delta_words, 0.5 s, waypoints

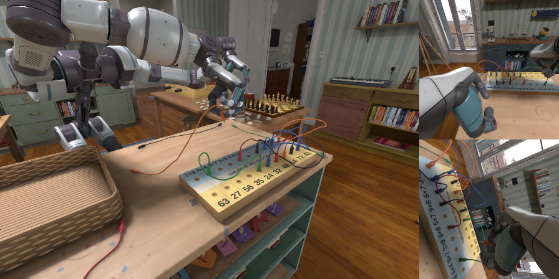R 37 176 560, -27 80 -54, 86 -6 -51, 0, tips 24 43 133, 27 69 136, 8 56 79. L 108 148 903, -27 88 -39, -83 -1 55, 11, tips 24 -36 134, 26 -81 135, 9 -54 93. Camera 372, -1 41 91, 100 2 0

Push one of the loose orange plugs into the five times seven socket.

R right 61 down 79 away 49 tipnear 12 ccw 12 tipleft 4t502508497i502491495m500499501 L right 0 tipaway 0 open 1t500500500i500500500m500500500
